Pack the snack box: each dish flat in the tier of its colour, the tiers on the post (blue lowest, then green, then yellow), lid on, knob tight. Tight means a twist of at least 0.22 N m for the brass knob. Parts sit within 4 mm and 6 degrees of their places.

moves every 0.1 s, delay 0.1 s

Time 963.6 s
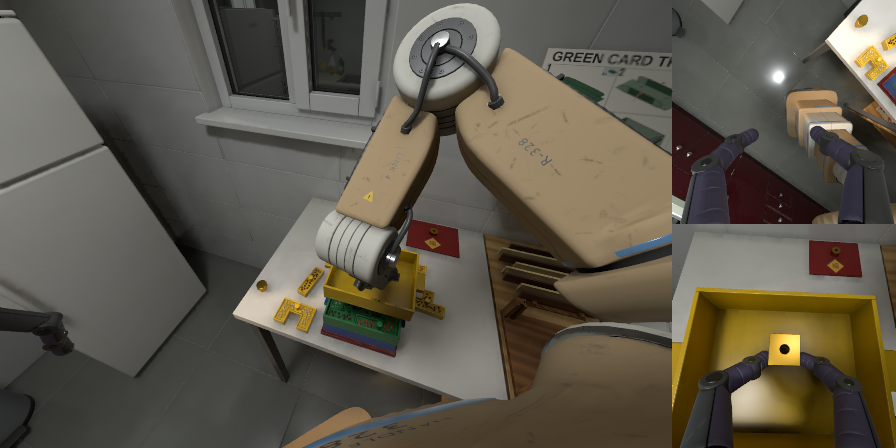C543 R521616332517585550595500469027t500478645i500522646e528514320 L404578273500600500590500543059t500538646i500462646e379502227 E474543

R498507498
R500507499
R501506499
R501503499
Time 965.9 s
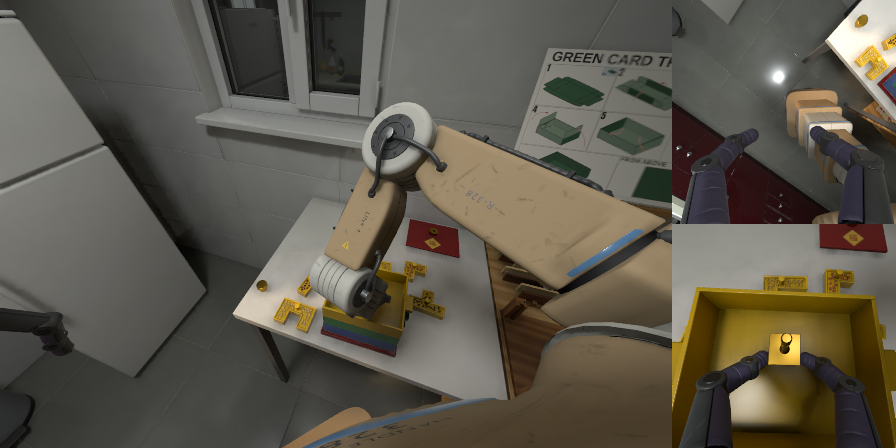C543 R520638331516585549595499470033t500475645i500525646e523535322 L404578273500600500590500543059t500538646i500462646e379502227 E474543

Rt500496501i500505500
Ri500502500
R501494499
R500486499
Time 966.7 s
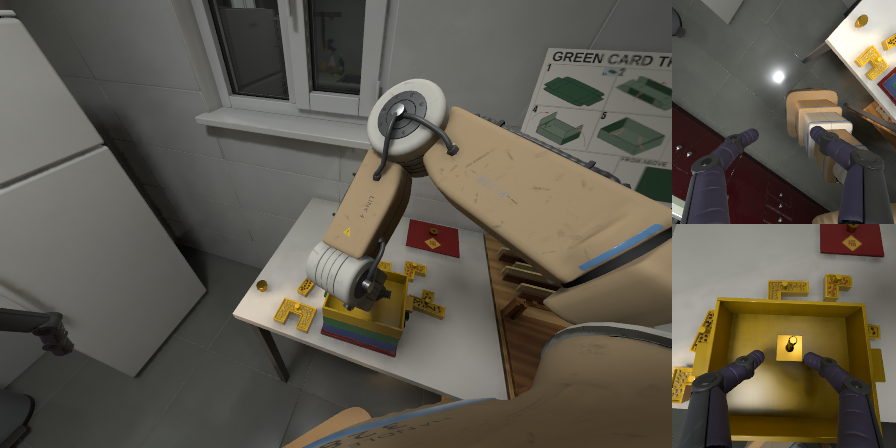C543 R515628330515587547595500470045t500469646i500531647e524524321 L404578273500600500590500543059t500538646i500462646e378502227 E474543

R449488502489494501500t500504500i500497500
R448494508487491500500t500504500i500496500
R449501511487490501500t500510497i500486496
R451511509488491503500t500503501i500497501
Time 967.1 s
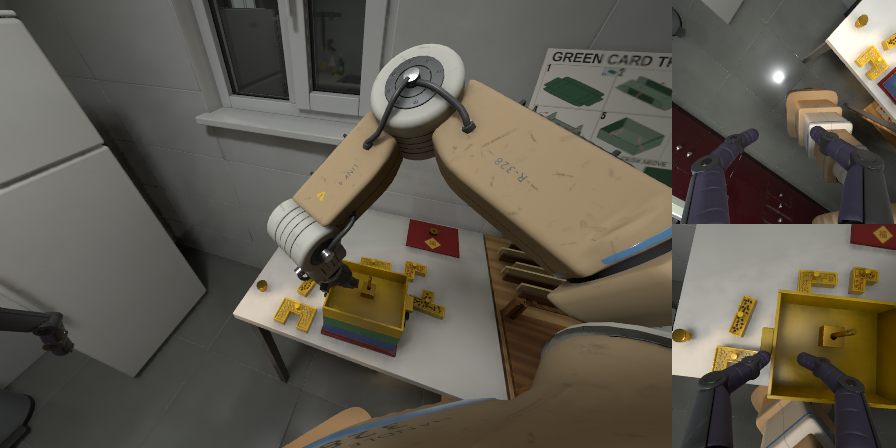C543 R496624331511593536597497478030t500476646i500523646e523521319 L404578273500600500590500543059t500538646i500462646e379502227 E474543

R455523505491492504500t500507498i500490497e484532496
R463533502494494504500t500516494i500479491e484542495
R473541501497496504500t500498501i500503502e486548494
R483545500499497503500i500509504e491552493
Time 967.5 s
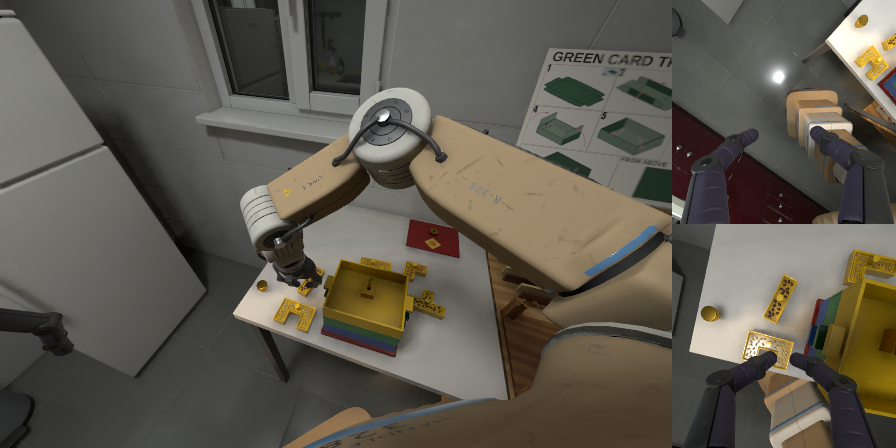C543 R475635334504598522599498490000t500491642i500505641e515537316 L404578273500600500590500543059t500538646i500462646e379501227 E474543

R493540499500498502500e496545493
R500532498e499535494
R502519499e499522495 L502498499
hold
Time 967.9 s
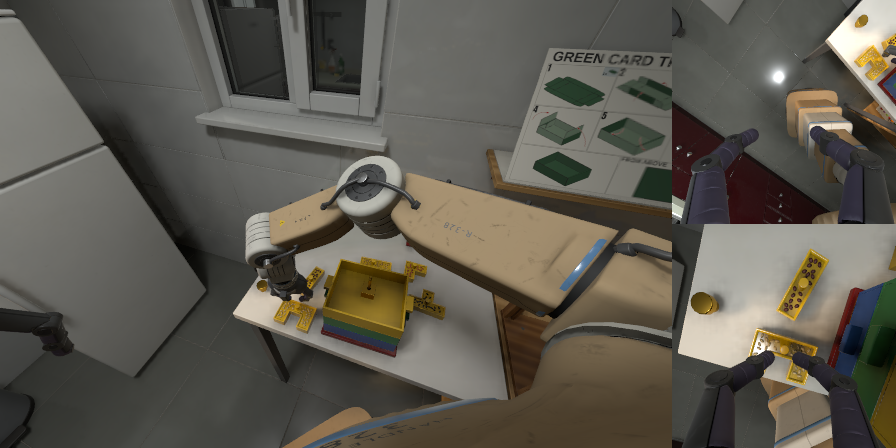C543 R471650334502598521600500492020t500481646i500518647e514550314 L404578273500600500590500543059t500538646i500462646e379502227 E474543

Ri500501500
hold
hold
hold
hold
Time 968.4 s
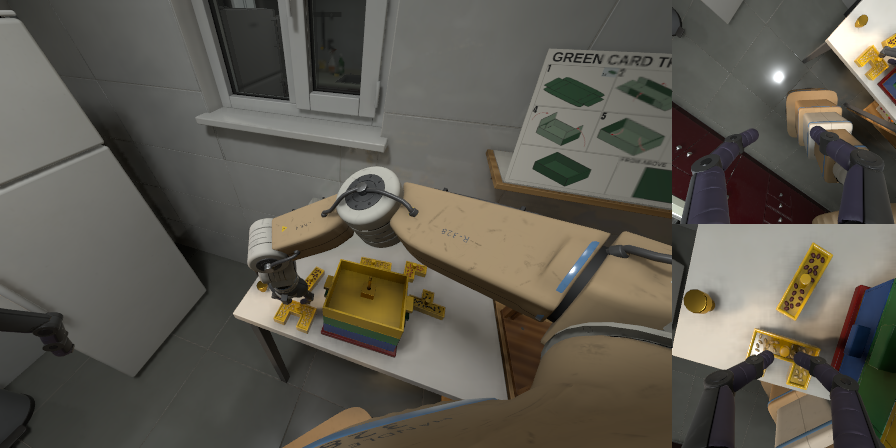C543 R471652334502598521600500492022t500480646i500519647e514553314 L404578273500600500590500543059t500538646i500462646e379502227 E474543

R503499499
hold
hold
hold
R502506500500501500500
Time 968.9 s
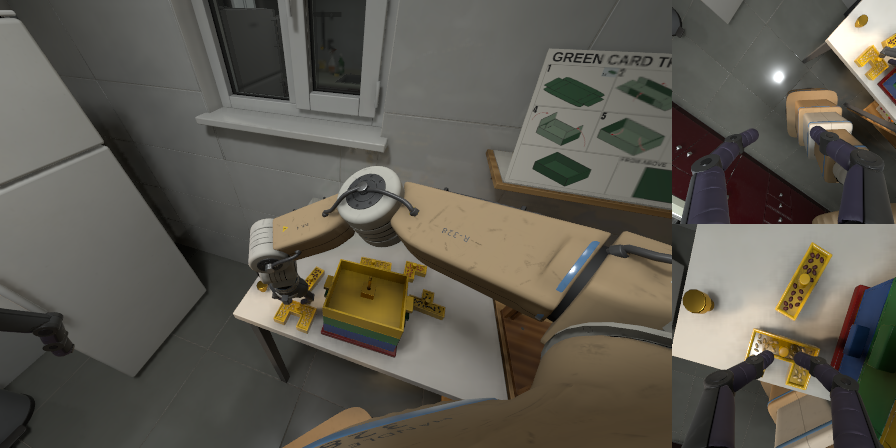C543 R471652334502598521600500492022t500480646i500519647e514553314 L404578273500600500590500543059t500538646i500462646e379502227 E474543

R502514500e500518494
R502516499
R503514499
R502508499
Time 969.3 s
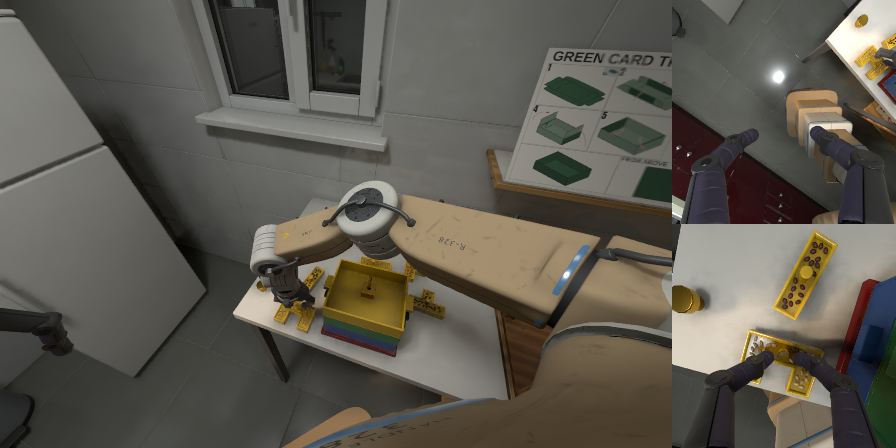C543 R472658334502598521600500491022t500480646i500519647e514558313 L404578273500600500590500543059t500538646i500462646e379502227 E474543

hold
hold
Rt500505500i500495500
hold
Rt500505500i500495500
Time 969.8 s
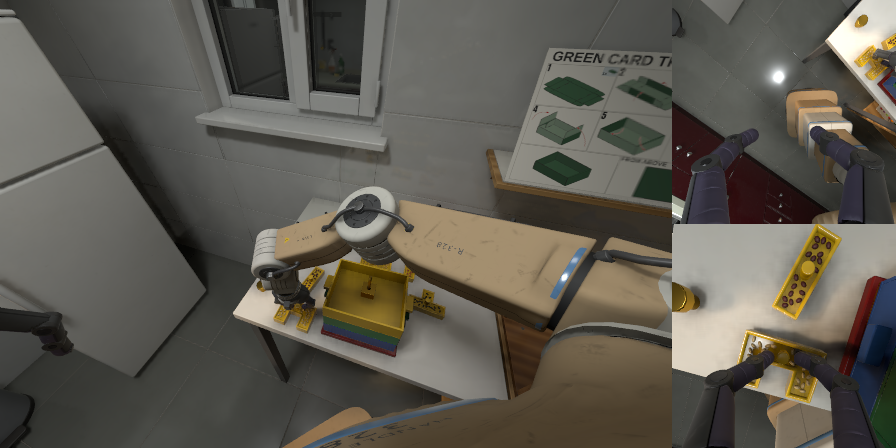C543 R472659334502598521600500491018t500483646i500518647e514559312 L404578273500600500590500543059t500538646i500462646e379502227 E474543

Rt500505500i500495500
Rt500499500i500495500
Rt500503499i500496499
Rt500508496i500488494
Rt500515493i500481490
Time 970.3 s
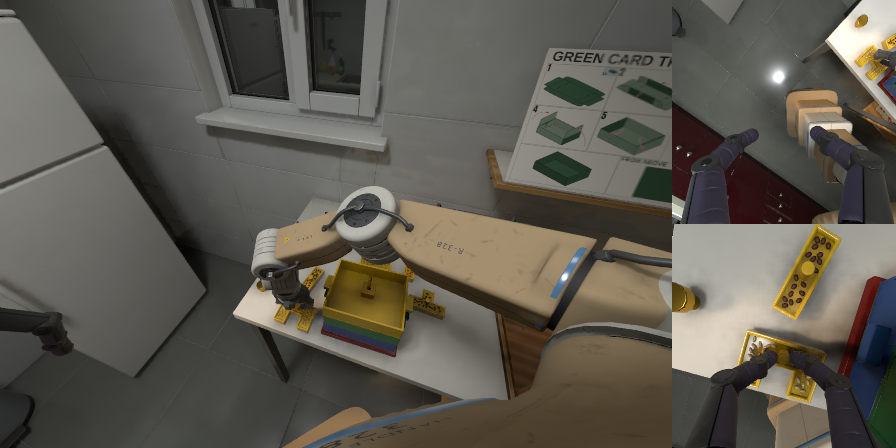C543 R472659334502598521600500491012t500485646i500513647e514559312 L404578273500600500590500543059t500538646i500462646e379502227 E474543

Rt500514494i500483492
Rt500508497i500490496
Rt500506498i500492497
hold
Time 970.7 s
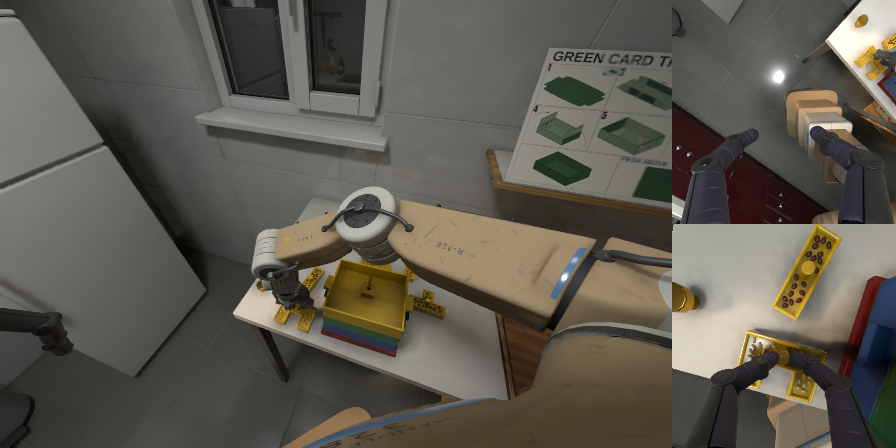C543 R472660334502598521600500491010t500486646i500513646e514559312 L404578273500600500590500543059t500538646i500462646e379502227 E474543

hold
R502489499
R502479499
R502467499500501500500
R504457499500502500500t500508497i500490496
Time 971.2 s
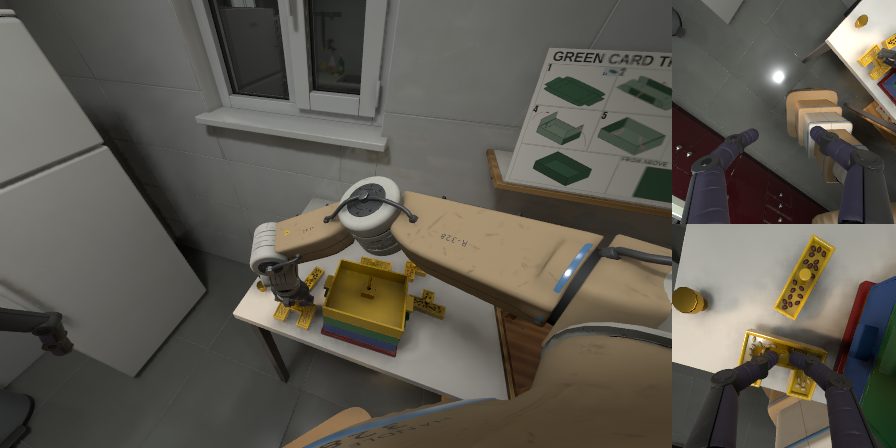C543 R472654334502598522600500491010t500486646i500513646e515556313 L404578273500600500590500543059t500538646i500462646e379502227 E474543

R506449499499503500500t500509496i500488495
R508446498498506499500t500511496i500486494
R513446497498510499500t500512495i500484493e507461507 Le500501502
R519447495497515498500t500513494i500482491e509454505
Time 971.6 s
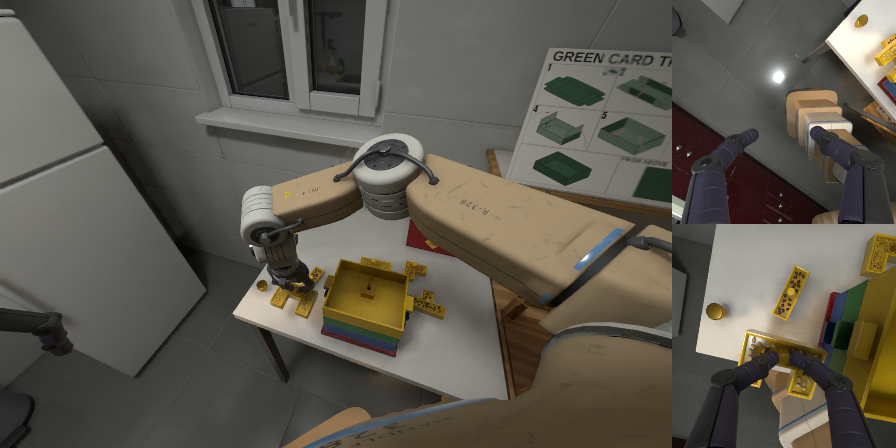C543 R475630333503598520598500482009t500487646i500513646e520539320 L404578273500600500590500543059t500538646i500462646e379502227 E474543

R529456493495524497500t500514494i500479490e511457503
R539461491494532496500e515461503
R547470490496538496500e522466505
R550479489498541497500e527468505
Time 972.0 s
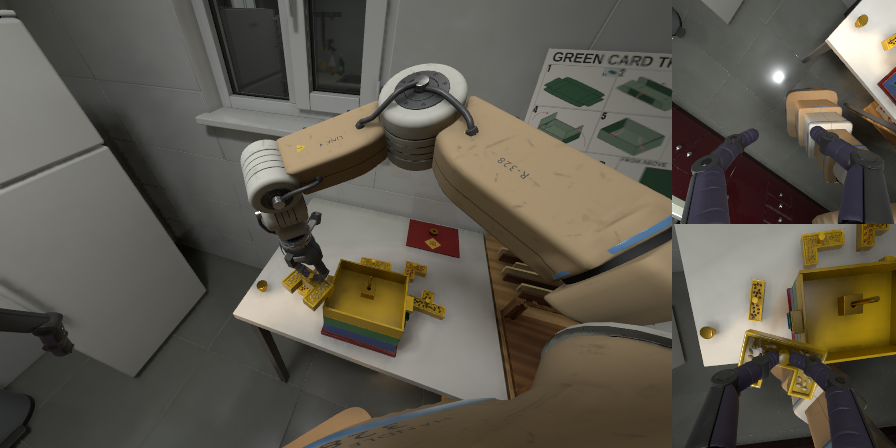C543 R487615331512599512586495449009t500487645i500513646e525525322 L404578273500600500590500543059t500538646i500462646e379502227 E474543

R554486489501543501500e538472508
R556491490503542503500e548483512
R558493490503539502500e550493512
R556493489501534499500
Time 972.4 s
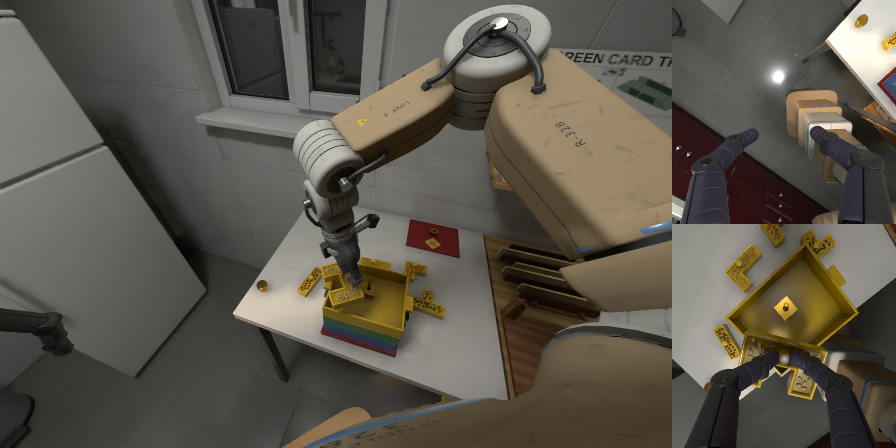C543 R509610326515599506542499409009t500487645i500513646e542514325 L404578273500600500590500543059t500538646i500462646e379502227 E474543

R554499490501531497500
R550508491500528496500
R538522492500520496500
R522533495500511497500
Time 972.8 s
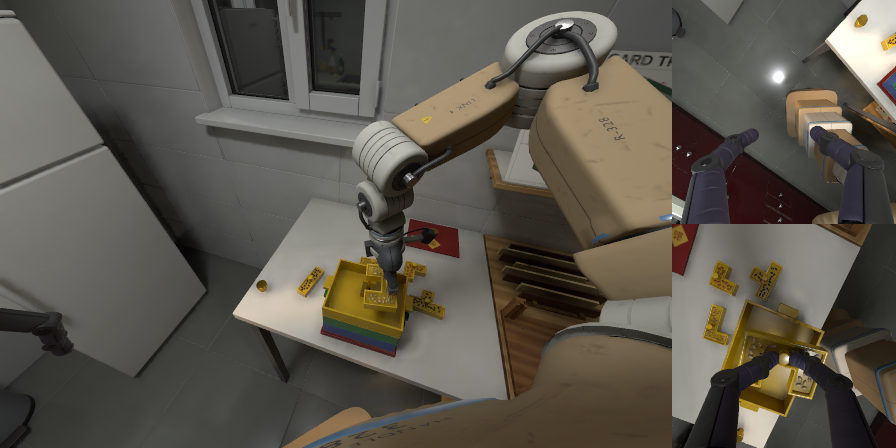C543 R530612322519598500501500400009t500487645i500513646e560515329 L404578273500600500590500543059t500538646i500462646e378502227 E474543

R511532497500506498500
R504523498
R501511498
hold
